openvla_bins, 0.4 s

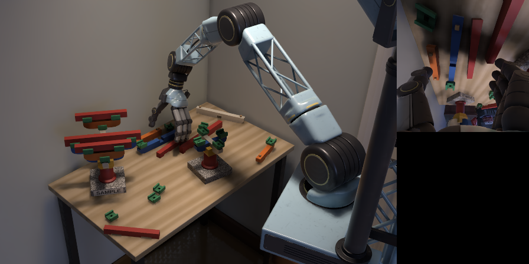R -126 -12 2066, -20 93 31, 77 34 -54, 140, tips 0 -83 176, 30 80 178, 0 80 178, -30 80 178. Camera 1226, 1 -83 -56

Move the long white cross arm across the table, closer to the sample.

179 109 153 145 59 76 189 128 134 128 128 117 128 128 117 128 128 117 128
